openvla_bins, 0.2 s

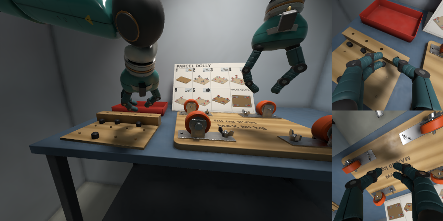R 251 -60 280, 0 97 26, -85 -14 50, 24, tips 0 -21 146, 12 20 147, -12 20 146. L -81 -19 360, -18 49 85, 96 -10 26, 21, tips 0 20 145, 12 -19 147, -12 -19 146. Base. Camera 159, 0 -97 -25

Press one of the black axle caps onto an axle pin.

128 128 128 128 128 128 49 128 128 128 128 128 128 128 128 128 126 134 133 148 144 172 44 128 128 128 128 128 128 128 128 128 128 128 128
